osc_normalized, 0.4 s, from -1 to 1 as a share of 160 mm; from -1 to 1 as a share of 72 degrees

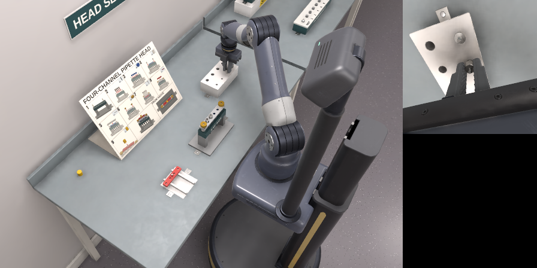R 488 -350 84, -1 0 -100, -100 1 1, 14. Base. Camera -111 793 1262, 33 -51 -79, -84 -55 1

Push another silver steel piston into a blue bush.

[-0.048, 0.108, 0.429, 0.000, 0.000, 0.000, 0.99, 0.000, 0.000, 0.000]
